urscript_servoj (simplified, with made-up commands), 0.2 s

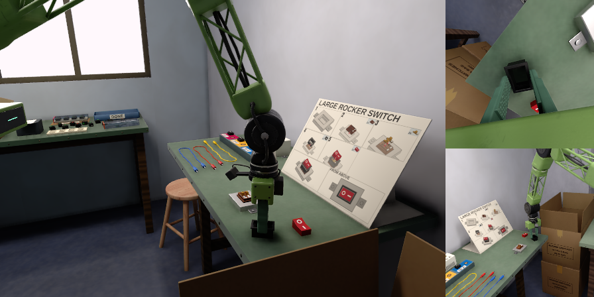R joints 15 63 94 0 23 3, 886 -227 22, 0 0 -100, 31 95 0, 37. Torso joints 816. Base. Camera 717 -850 422, 12 95 -30, 99 -13 -2
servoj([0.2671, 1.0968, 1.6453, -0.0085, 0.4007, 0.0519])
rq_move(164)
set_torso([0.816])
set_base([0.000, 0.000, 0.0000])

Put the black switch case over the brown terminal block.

servoj([0.2671, 1.0871, 1.6496, -0.0083, 0.4057, 0.0692])
rq_move(255)
set_base([0.000, 0.000, -0.0002])
